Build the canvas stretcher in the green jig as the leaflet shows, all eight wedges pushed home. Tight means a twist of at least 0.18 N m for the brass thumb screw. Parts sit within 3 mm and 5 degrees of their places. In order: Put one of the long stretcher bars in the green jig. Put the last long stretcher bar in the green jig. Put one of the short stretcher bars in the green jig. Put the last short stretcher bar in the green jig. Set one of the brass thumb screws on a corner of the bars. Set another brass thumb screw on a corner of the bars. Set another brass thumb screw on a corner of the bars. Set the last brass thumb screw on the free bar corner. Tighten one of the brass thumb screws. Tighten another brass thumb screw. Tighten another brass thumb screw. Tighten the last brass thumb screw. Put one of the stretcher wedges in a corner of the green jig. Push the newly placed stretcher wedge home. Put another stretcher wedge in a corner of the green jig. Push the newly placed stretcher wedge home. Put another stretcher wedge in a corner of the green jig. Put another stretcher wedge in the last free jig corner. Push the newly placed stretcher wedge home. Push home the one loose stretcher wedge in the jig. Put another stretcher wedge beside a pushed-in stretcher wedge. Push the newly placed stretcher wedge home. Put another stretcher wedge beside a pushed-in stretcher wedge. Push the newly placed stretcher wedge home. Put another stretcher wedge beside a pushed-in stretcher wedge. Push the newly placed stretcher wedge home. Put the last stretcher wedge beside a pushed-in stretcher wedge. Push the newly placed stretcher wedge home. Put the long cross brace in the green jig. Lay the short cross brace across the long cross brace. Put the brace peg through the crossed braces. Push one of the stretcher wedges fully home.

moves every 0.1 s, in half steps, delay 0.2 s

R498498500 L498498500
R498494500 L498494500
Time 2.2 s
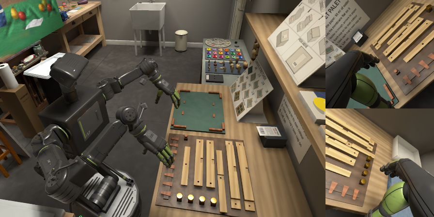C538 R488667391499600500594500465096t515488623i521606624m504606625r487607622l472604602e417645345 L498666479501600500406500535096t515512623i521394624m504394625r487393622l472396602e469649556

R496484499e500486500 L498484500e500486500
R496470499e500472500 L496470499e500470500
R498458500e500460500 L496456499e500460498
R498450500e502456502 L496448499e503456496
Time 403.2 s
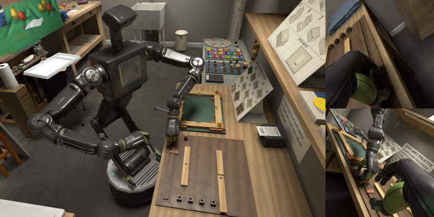C538 R467692431537586535564449557036t515522624i524572625m506572625r490540566l478539559e367645416 L503723465501600500513500599017t515476624i515430626m507457574r490460566l479461560e545645548

L498488502
L500482502
L511478494
L525478485e502470490
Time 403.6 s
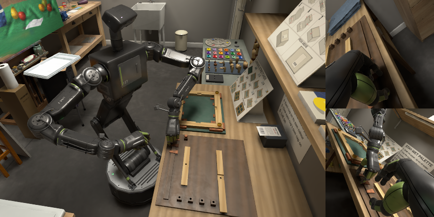C538 R467692431537586535564449557036t515522624i524572625m506572625r490540566l478539559e366645416 L503721465501600500513500599017t515476624i515430626m507457574r490460566l479461560e545644548

L540484473e501466486
L549494469498502500500e498472481
L539510475
L525520485500502500500
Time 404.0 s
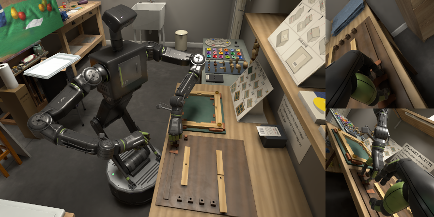C538 R467692431537586535564449557036t515522624i524572625m506572625r490540566l478539559e367645416 L509718460501600500513500599017t515476624i515430626m507457574r490460566l479461560e545637545

L509520496
L500514502
L497508504
hold
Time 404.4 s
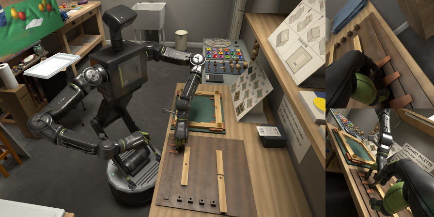C538 R467692431537586535564449557036t515522624i524572625m506572625r490540566l478539559e366645416 L514722457501600500515500599017t515476624i515430626m507457574r490460566l479461560e544639543

hold
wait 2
Lt500495500i500506500
hold
Lt500495500i500506500
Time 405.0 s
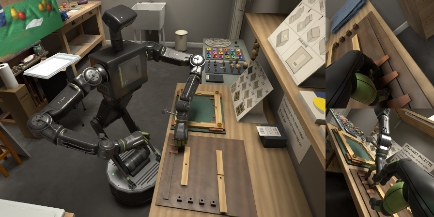C538 R467692431537586535564449557036t515522624i524572625m506572625r490540566l478539559e366645416 L514723457501600500515500599016t515475624i515431626m507457574r490460566l479461560e544639543

Lt500495500i500506500
Lt499500500i500502500
Lt500496499i501505498m500500499r500500499l500500499
Lm500500497r500500497l500500497
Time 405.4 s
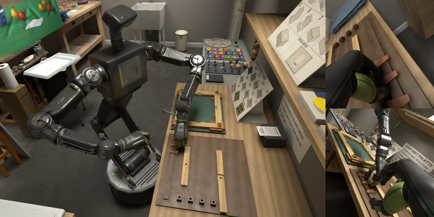C538 R467692431537586535564449557036t515522624i524572625m506572625r490540566l478539559e366645416 L514723457501600500515500599010t515471625i515436626m507457574r490460566l479461560e544639543

Lt501493499i501506499
Lm500500497r500500497
Lm500500497l500500498
Lr499499498
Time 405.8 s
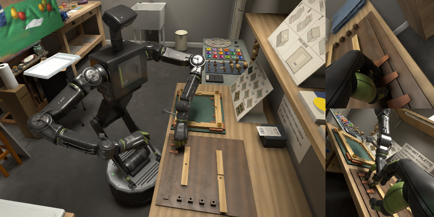C538 R467692431537586535564449557036t515522624i524572625m506572625r490540566l478539559e366645416 L514723457501600500515500599009t515471625i516437626m507456571r490460563l479460557e544639543

hold
hold
L500494502
L500488502
L499484504
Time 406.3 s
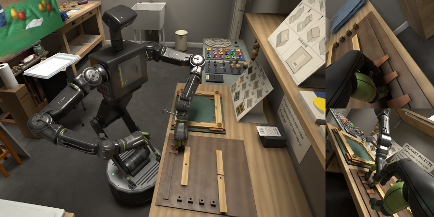C538 R467692431537586535564449557036t515522624i524572625m506572625r490540566l478539559e366645416 L514723457501600500515500599009t515471625i516437626m507456569r490459561l478460555e544639543

L499488504
hold
L500496502
hold
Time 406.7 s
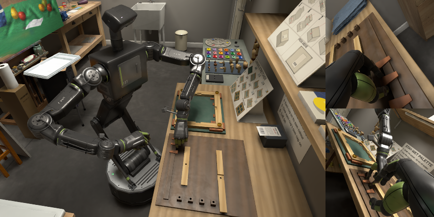C538 R467692431537586535564449557036t515522624i524572625m506572625r490540566l478539559e366645416 L514720457501600500515500599009t515471625i516437626m507456569r490459561l478460555e545638543

hold
hold
L518484499500504500500
L539470497500508500500
L555458502500514500500
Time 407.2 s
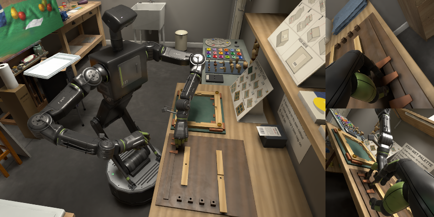C538 R467692431537586535564449557036t515522624i524572625m506572625r490540566l478539559e366645416 L515719457501600500516500599009t515471625i516437626m507456569r490459561l478460555e545636543

L560454514498520500500
L551462553498528500500
L532480596500534500500
L519492622498540502500
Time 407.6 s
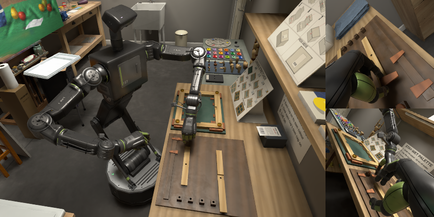C538 R467692431537586535564449557036t515522624i524572625m506572625r490540566l478539559e366645416 L527711461501600499530501595009t515471625i516437626m507456569r490459561l478460555e547629550

L512496627498542502500
L510500628500544500500e499520610
L510500626500546500500e492514596
L510500626500548500500e486510595
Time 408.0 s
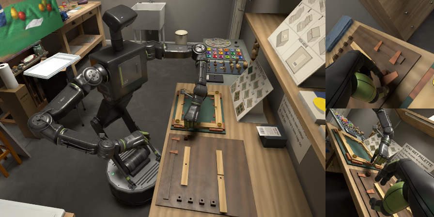C538 R468692432537586535564449557036t515522624i524572625m506572625r490540566l478539559e366645416 L531710487501600497557502582009t515471625i516437626m507456569r490459561l478460555e550634576

L510500628500548500500e481508588
L510500628500548500500e479500579
L510500626500548500500
L510500626500548500500
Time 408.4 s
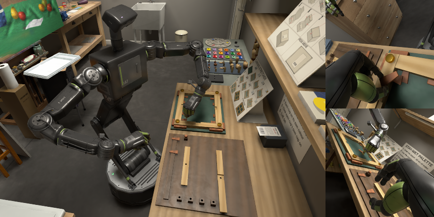C538 R468692432537586535564449557036t515522624i524572625m506572625r490540566l478539559e367645416 L533710514500600496582502558009t515471625i516437626m507456569r490459561l478460555e546635596

L512500629500546498500
L512500629500544498500
L510500626502542498500
L511502624502540498500
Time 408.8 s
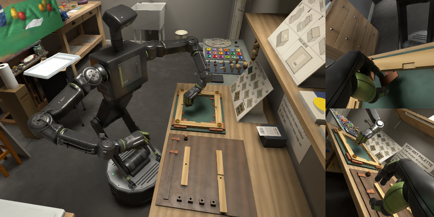C538 R468692432537586535564449557036t515522624i524572625m506572625r490540566l478539559e367645416 L536710541500600494596502527009t515471625i516437626m507456569r490459561l478460555e538634611

L510502618502536500500
L510508604502530500500
L508516587502524498500t502494498i500506498m500500499
L505528558502514498500
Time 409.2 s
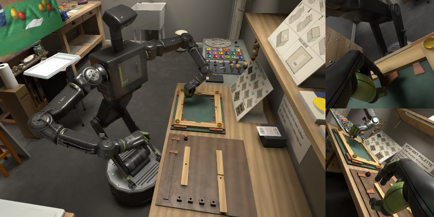C538 R468692432537586535564449557036t515522624i524572625m506572625r490540566l478539559e367645416 L538710565499600494600501502009t515471625i516437626m507456569r490459561l478460555e530633623

L502536531
L500530512
L499518504
hold
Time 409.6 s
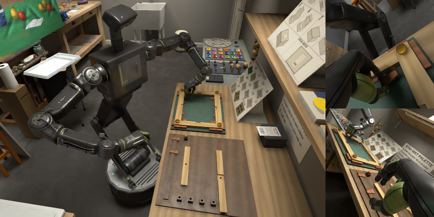C538 R468692432537586535564449557036t515522624i524572625m506572625r490540566l478539559e367645416 L539717574499600494600501496009t517471624i515437626m507456568r490459561l478460555e529633624

L498500500
Lt500494499
hold
hold
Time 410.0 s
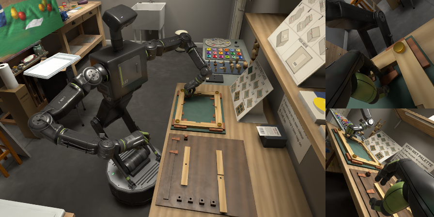C538 R468692432537586535564449558036t515522624i524572625m506572625r490540566l478539559e367645416 L539718574499600495600501496009t517471624i515437626m507456568r490459561l478460555e529634624

hold
hold
L498498500
hold
Lt499494499
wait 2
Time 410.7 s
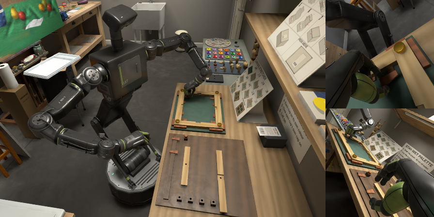C538 R468692432537586535564449557036t515522624i524572625m506572625r490540566l478539559e367645416 L539718573499600495600501496009t516471625i515437626m507456568r490459561l478460555e529634624

L497504504502504498500
L495510507502506498500
L497510507
L499504506500502500500
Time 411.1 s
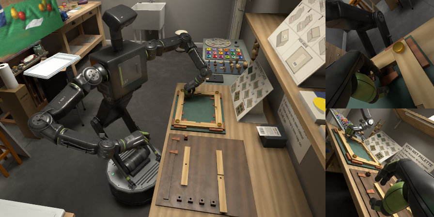C538 R468692432537586535564449557036t515522624i524572625m506572625r490540566l478539559e367645416 L538719574499600496600500494009t515471625i515437626m507456568r490459561l478460555e530634623

hold
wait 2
L499498504
L499498506
L498498508
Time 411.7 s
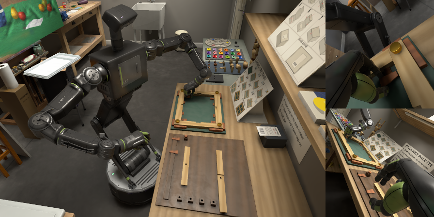C538 R468692432537586535564449557036t515522624i524572625m506572625r490540566l478539559e367645416 L538720575499600496600501493009t515471625i515437626m507456568r490459561l478460555e530634623

L500498508
L500498510
L500498510
L500498510
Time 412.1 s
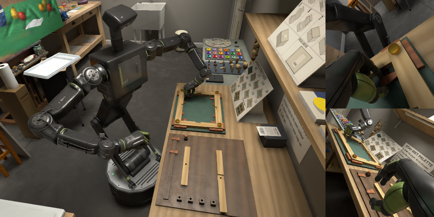C538 R468692432537586535564449557036t515522624i524572625m506572625r490540566l478539559e367645416 L539720576499600496600500493009t515471625i515437626m507456568r490459561l478460555e529634624

L500498510
hold
hold
hold
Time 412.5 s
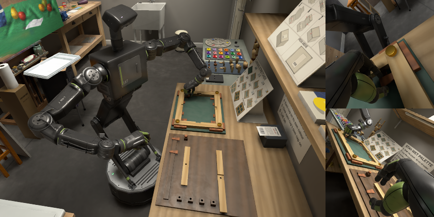C538 R468692432537586535564449558036t515522624i524572625m506572625r490540566l478539559e367645416 L539720579499600496600501493009t515471625i515437626m507456568r490459561l478460555e528634625

L500500500t500497499i500503499
L502500500t500501500i500501500
L502498500t500502500i500498500
L502498500t500504500i500496500
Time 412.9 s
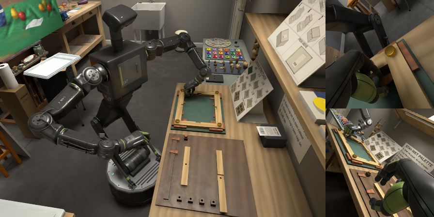C538 R468692432537586535564449557036t515522624i524572625m506572625r490540566l478539559e367645416 L539720579499600496600500493010t515471625i515437626m507456568r490459561l478460555e528634625

L501498494t500506500i500492500m500500502r500500501l500500501
L500498488t500504500i500494500m500501503r500500502l500500502
L504500478504500499500i500497500m500501504r500501503
L511500474507500497500r500501503e523500476
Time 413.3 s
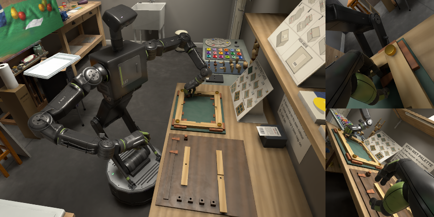C538 R468692432537586535564449558036t515522624i524572625m506572625r490540566l478539559e367645416 L540720577499600496600501493018t515477625i515430626m507457570r490459562l478460556e529634624

L520500481m500500502r500500502l501500502
L526500491t500499500m499499502r500500502
L516500499
Ll500500501
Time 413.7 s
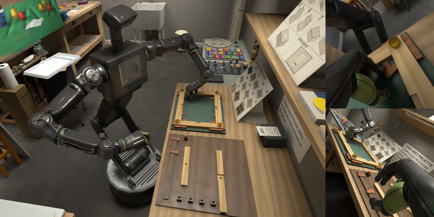C538 R468692432537586535564449557036t515522624i524572625m506572625r490540566l478539559e367645416 L544721573500600499600500493019t515477625i515430626m507457573r490460565l479461559e533634619

Lm500500501
hold
hold
L497498504500500498500
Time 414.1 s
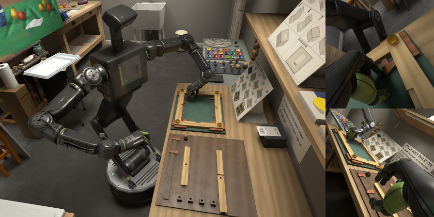C538 R468692432537586535564449558036t515522624i524572625m506572625r490540566l478539559e367645416 L545721573500600499600500493018t515476625i515429626m506457574r490460566l478461559e533634619

L497496507
L498496508
L498498508
L495498507
L490498508
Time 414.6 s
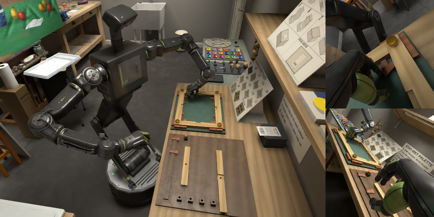C538 R468692432537586535564449557036t515522624i524572625m506572625r490540566l478539559e367645416 L545720574501600499600499493018t515476625i515429626m506457574r490460566l478461559e532634620

L490498508
L492496509
L494496509
L498498508
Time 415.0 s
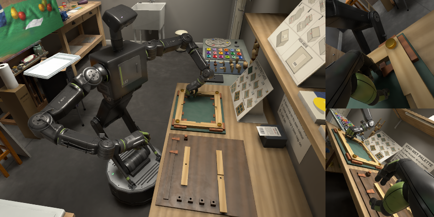C538 R468692432537586535564449557036t515522624i524572625m506572625r490540566l478539559e367645416 L543720576501600499600499493018t515476625i515429626m506457574r490460566l478461559e531634622

L499498504
Li500501499
hold
hold
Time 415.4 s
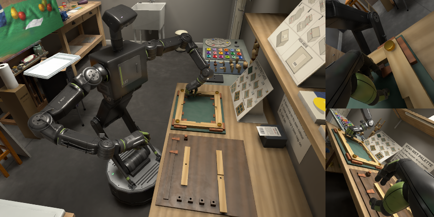C538 R468692432537586535564449557036t515522624i524572625m506572625r490540566l478539559e367645416 L543720577501600499600499493018t515476625i515429626m506457574r490460566l478461559e531634622

Li500501500
hold
hold
L498496498
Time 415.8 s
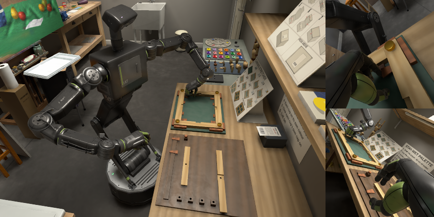C538 R468692432537586535564449557036t515522624i524572625m506572625r490540566l478539559e367645416 L543720577501600499600499493018t515476625i515430625m506457574r490460566l478461559e531634622

L498492491
L498484491i500501500
L500476492500500502500
L498466491
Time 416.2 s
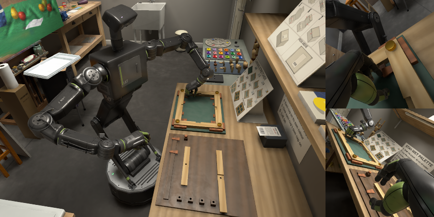C538 R468692432537586535564449558036t515522624i524572625m506572625r490540566l478539559e367645416 L543719576501600499600499493018t515476625i515430625m506457574r490460566l478461559e531634622

L491462484500496500500i500499500
L476468465500488498500
L462478444500480500500
L450488423500470500500
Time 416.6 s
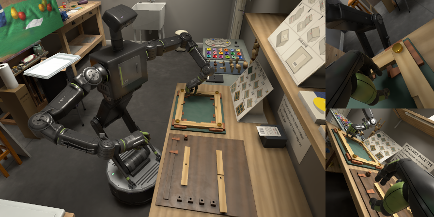C538 R468692432537586535564449558036t515522624i524572625m506572625r490540566l478539559e367645416 L542712573501600499600499495018t515476625i515430625m506457574r490460566l478461559e530633623

L440496409500462500500i500501500
L434498398498456500500
L433498393498452500500e525502468
L438498388498448502500e531500457
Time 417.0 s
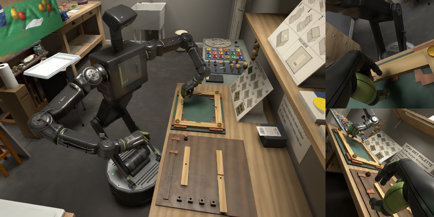C538 R468692432537586535564449557036t515522624i524572625m506572625r490540566l478539559e367645416 L531711555501600500598499519018t515476625i515430625m506457574r490460566l478461559e533634619

L447498384498446502500e532508451
L456498381498446500500e535514437
L464498379498444500500e537510426
L477500377498444500500e538506412
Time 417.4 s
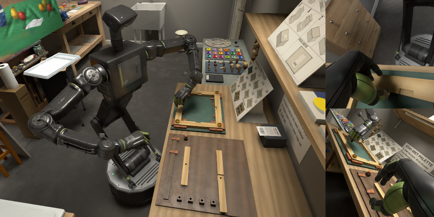C538 R468692432537586535564449558036t515522624i524572625m506572625r490540566l478539559e367645416 L518710531501600500584499555018t515476625i515430625m506457574r490460566l478461559e540635608

L486498375498446500500e535502401
L494498373498448500500
L500498374496450499500
L505498379496454497500
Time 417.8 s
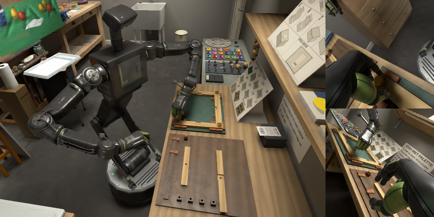C538 R468692432537586535564449557036t515522624i524572625m506572625r490540566l478539559e367645416 L514711504501600501556499583018t515476625i515430625m506457574r490460566l478461559e548636586

L506500387498458498500
L506508403498466498500
L506518426498474498500
L504528456498484498500
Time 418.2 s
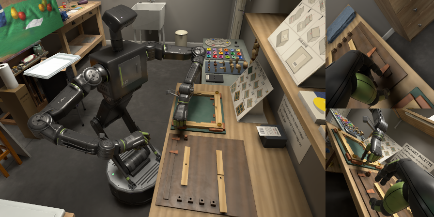C538 R467692431537586535564449557036t515522624i524572625m506572625r490540566l478539559e366645416 L515711478501600500526499597018t515476625i515430625m506457574r490460566l478461559e549641566

L504532480498492500500
L503520494498496500500
hold
hold
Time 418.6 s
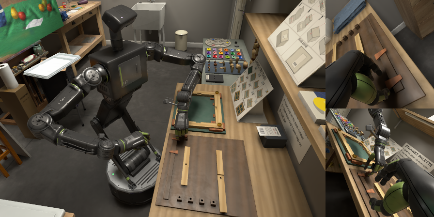C538 R467692431537586535564449557036t515522624i524572625m506572625r490540566l478539559e366645416 L516717469501600500516500599018t515476625i515430625m506457574r490460566l478461559e547647560

hold
hold
L501500504
hold
L501498504
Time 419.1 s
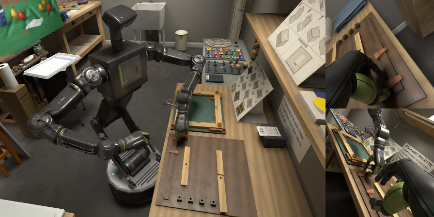C538 R467692431537586535564449557036t515522624i524572625m506572625r490540566l478539559e366645416 L516717469501600500515500599018t515476625i515430625m506457574r490460566l478461559e547647560

L501498504
hold
hold
L499514504500498500500
L501526504498496498500
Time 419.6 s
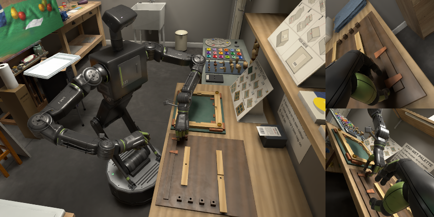C538 R467692431537586535564449557036t515522624i524572625m506572625r490540566l478539559e366645416 L516717469501600500515500599018t515476625i515430625m506457574r490460566l478461559e547647560

L499524504
L497514504500498500500
L498508502
hold
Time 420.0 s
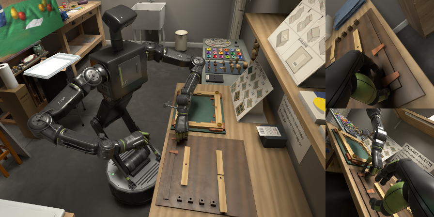C538 R467692431537586535564449557036t515522624i524572625m506572625r490540566l478539559e366645416 L516722470502600500513500599018t515476625i515430625m506457574r490460566l478461559e546650560

L500500502
hold
L499498504
hold
hold
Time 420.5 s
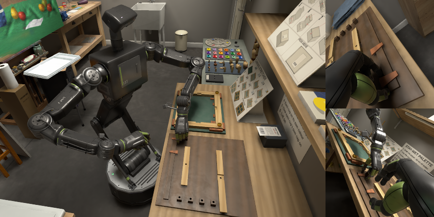C538 R467692431537586535564449557036t515522624i524572625m506572625r490540566l478539559e366645416 L516723470502600500513500599017t515476625i515430625m506457574r490460566l478461559e546651560

Lt500500499
Lt500493499i499504500
Lt500494500
Lt500496500i500505500
Lt500496500i500505500
Lt500496500i500505500
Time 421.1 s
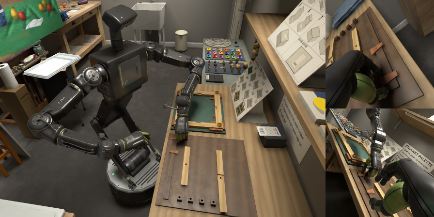C538 R467692431537586535564449557036t515522624i524572625m506572625r490540566l478539559e366645416 L516723470502600500513500599010t515471624i515434625m506457574r490460566l478461559e546651560

Lt500499500i500502500
Lt501497499i501505499m500500498r500500499l501500499
Lm500500497r500500497l501500498
Lt501493498i501507498m500500497l501500497
